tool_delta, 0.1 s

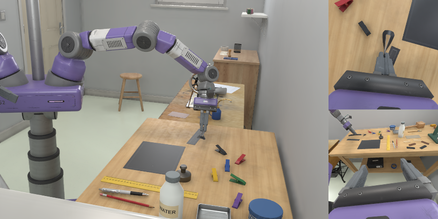R -508 332 1023, 90 40 -16, -13 -10 -99, 94. L 179 490 1245, -7 91 -42, -99 0 16, 3. Camera 1389, 1 32 95, 100 -4 0

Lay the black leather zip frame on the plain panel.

R500500500 L536534515499500502501
